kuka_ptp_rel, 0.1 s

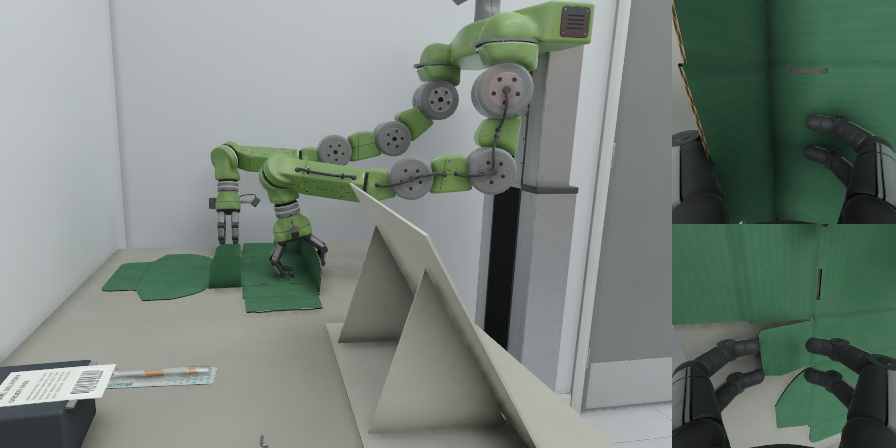R joints 4 49 16 28 157 115 47, 678 -172 27, 0 27 -96, -3 96 27, 44, tips 19 -31 131, 18 29 131, -18 30 130, -18 -30 131. L joints -17 4 67 25 130 141 -36, 490 52 7, -23 -1 -97, 97 0 -23, 43, tips 19 29 130, 18 -30 131, -18 -30 131, -18 30 130. Torso joints 634. Base. Camera 604 1213 364, -16 -97 -20, -99 16 1

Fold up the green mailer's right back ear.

R: PTP_REL {A1 -0.33, A2 -0.27, A3 0.90, A4 0.28, A5 -0.62, A6 1.18, A7 -0.08}
R: GRIP(27.3)
L: PTP_REL {A1 0.00, A2 0.06, A3 -0.06, A4 -0.02, A5 0.01, A6 -0.02, A7 0.01}
L: GRIP(39.4)
